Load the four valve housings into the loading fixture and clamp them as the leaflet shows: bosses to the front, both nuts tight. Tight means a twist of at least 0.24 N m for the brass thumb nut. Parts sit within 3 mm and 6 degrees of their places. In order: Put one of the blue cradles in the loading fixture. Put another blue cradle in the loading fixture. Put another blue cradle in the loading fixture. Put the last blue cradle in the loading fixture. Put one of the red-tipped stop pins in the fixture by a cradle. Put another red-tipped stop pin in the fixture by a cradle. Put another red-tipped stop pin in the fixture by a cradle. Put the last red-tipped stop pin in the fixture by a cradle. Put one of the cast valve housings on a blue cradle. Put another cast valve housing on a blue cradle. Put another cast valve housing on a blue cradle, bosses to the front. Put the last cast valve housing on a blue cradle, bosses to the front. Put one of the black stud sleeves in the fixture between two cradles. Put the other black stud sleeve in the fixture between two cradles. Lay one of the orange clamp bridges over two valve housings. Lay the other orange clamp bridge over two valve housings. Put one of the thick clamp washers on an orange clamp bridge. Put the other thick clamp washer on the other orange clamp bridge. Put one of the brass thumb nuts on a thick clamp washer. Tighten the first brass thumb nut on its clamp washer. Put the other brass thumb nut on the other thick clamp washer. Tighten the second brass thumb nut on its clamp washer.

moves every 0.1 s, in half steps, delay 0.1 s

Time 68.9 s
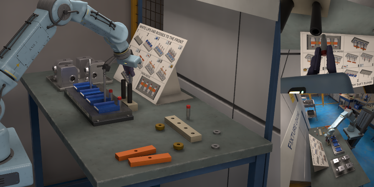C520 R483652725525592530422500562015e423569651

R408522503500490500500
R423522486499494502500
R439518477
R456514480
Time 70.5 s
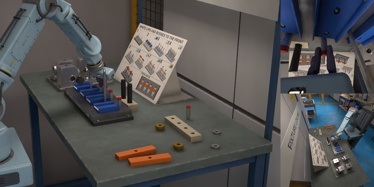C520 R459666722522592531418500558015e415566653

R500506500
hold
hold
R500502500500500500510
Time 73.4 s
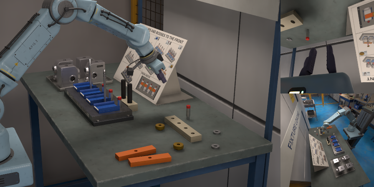C520 R527650685547587515470500595028e436571641

R578542457500518496500
R571538460502516497500
R559532465502512497500
R547526474499508497500
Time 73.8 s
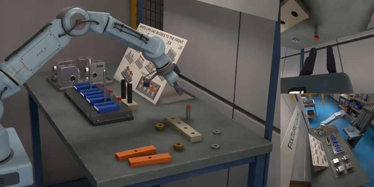C520 R540657677550586511480500598028e445581641

R533518482499506497500
R523512488501504498500
hold
R504500498
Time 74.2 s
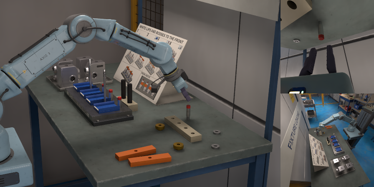C520 R546660674552585509483500598028e449585640

hold
hold
R500518500
R500534500
R500540500
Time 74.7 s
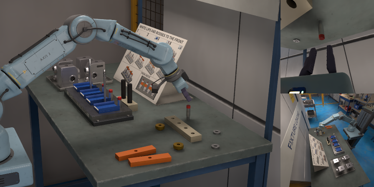C520 R546662674552585509483500598028e450587641

R500536500
R500528500
R500522500
R501514498
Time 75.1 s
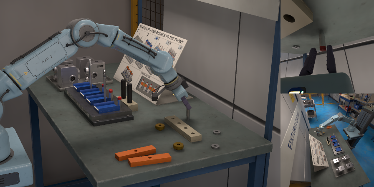C520 R546670674552585509483500598028e451590642

R502508497
hold
hold
R498500499500500500472
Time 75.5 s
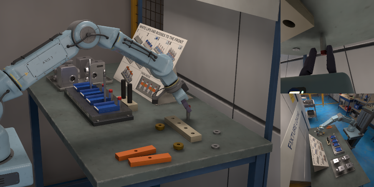C520 R546671674552585509483500598028e452591642

hold
R500500500
hold
hold
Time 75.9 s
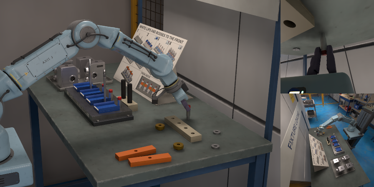C520 R546671674552585509483500598015e452590642

hold
hold
hold
R496476502
R489452507500502500500
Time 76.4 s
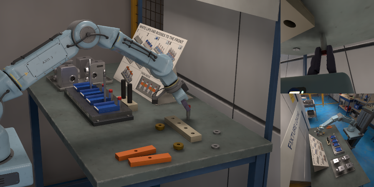C520 R546671674551585509483500598015e451589641

R468436523500504500500
R446436543500506500500
R430442554500508500500
R423450558499510502500
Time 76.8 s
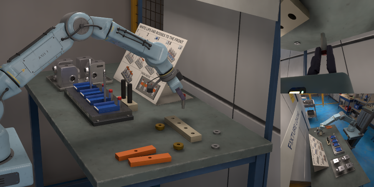C520 R537658680552585508486500599015e440580647

R420456560499512502500
R420458560500512500500
R420462560500514500500
R416462563500514500500
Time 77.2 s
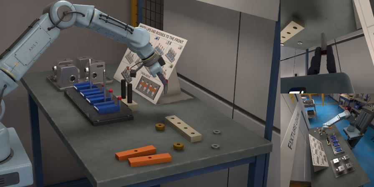C520 R520648693552585503494500600015e425574656

R416464563500516500500
R419464562500516500500
R419464562500516500500
R419466562499516502500
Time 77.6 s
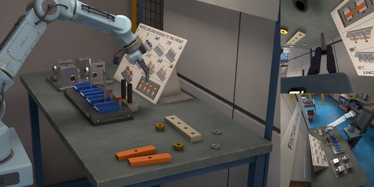C520 R500639708552585496508499600015e410573663

R419464562499516502500
R418468564500516500500
R416480563500514500500
R415496564500514500500
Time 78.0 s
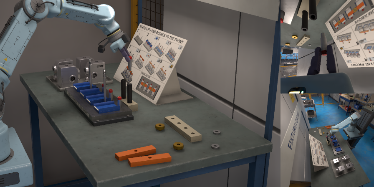C520 R482632721551585490520500598015e399575669

R418518564500514500500
R419532562500514500500
R419538562500512500500e460552542
R419542562500510500500
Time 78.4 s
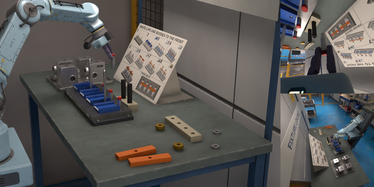C520 R464638735550585485530500596015e390584678

R427552555500508500500
R443560544500506500500
R465564529
R483560513
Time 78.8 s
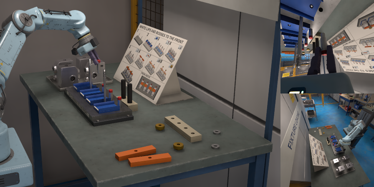C520 R452651745549585482534500594015e385595684

R496546502
R497530501
R500514500
R500504500
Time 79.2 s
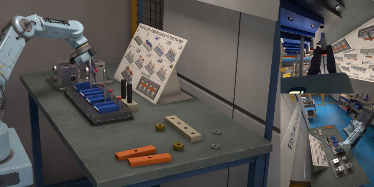C520 R451658745549585482534500594015e384598685

hold
hold
R501512498
R503524499497500501500
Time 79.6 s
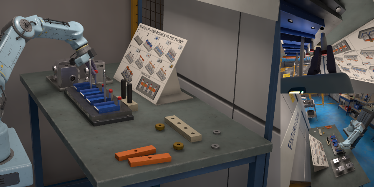C520 R451660745549585482534500594015e384598685

R503528499
R500522500
R498516499
R500516500
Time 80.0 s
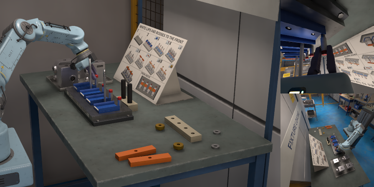C520 R451664745549585481534501594015e385601686

R500514500
R500510500
R500506500
hold
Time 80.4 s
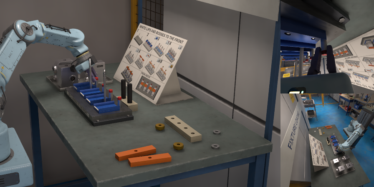C520 R451666745549585481534501594015e385602687

hold
R500500500500502500510
R500500500500502500507
hold
hold
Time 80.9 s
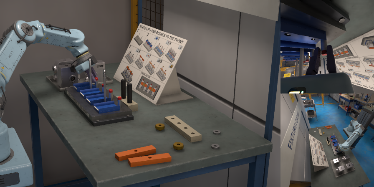C520 R451666745549585481535501594022e385602687

hold
hold
R502480501
R501458503
R497440501
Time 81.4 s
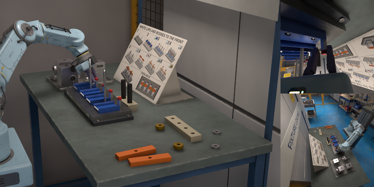C520 R452664745549585481535501594022e385601686

R490438494
R464448477
R440466456
R438480435
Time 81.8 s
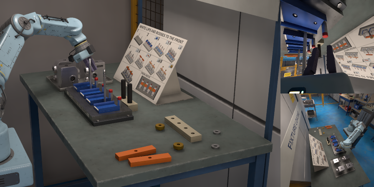C520 R444651740549585481534501594022e378590682

R452488418500500500500
R470492411
R482494418
R491496431
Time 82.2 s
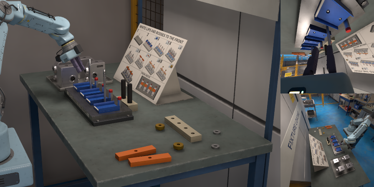C520 R437649725549585482534500594022e367574671

R495496444
R498498460
R500498475
R501500487
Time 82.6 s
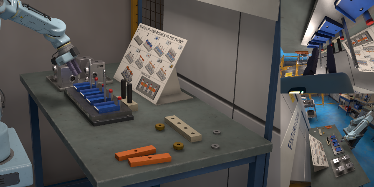C520 R436648713549585482534501594022e364569666

hold
R500500500
hold
hold
B500505500
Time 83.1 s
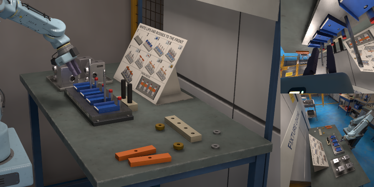C520 R436648713549585481534501594022e364569666

B500513500
B500523500
B500533500
B500541501
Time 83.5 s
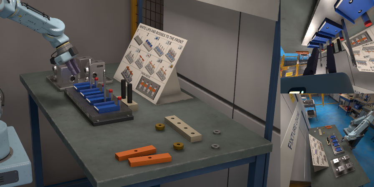C520 R433648721549585481534501594022e361569674

B500549501
B500554500
B500559500
B500564501
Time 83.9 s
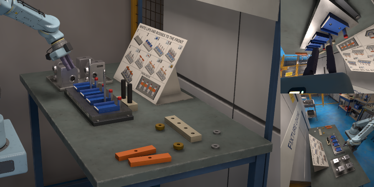C520 R424648739549585481534501594022e351569695

B500566501
B500567501
B500566501
B500564501
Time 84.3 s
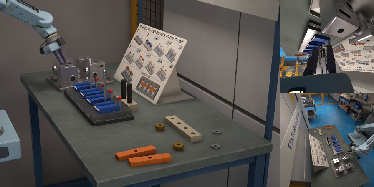C520 R410648769549585482534501594022e339569721

B500562500
B500557500
B500552500
B500545501
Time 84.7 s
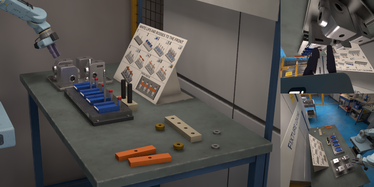C520 R400649792549585482534501594022e328569744

B500537501
B500528500
B500519500
B500510500
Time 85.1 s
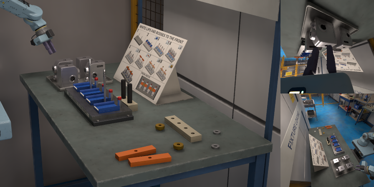C520 R394648803549585482534501594022e322569756

hold
hold
hold
hold
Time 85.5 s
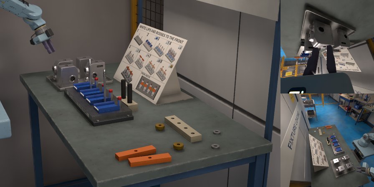C520 R394648804549585482534501594022e322569756

R501500498501498503500
R507502495502486508500
R514502492506470517540
R517504491506456529540
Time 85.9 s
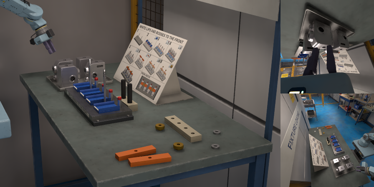C520 R395649803545589489523501597022e327564753

R516504488504446537540
R516504488500440539534
R514502487498438540500
R512502486493444535500
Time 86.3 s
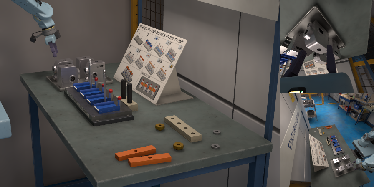C520 R398650801519598503481501598065e347557743

R512500486492452530500
R509500489493466524500
R508502491494478515500
R506502494496488507500
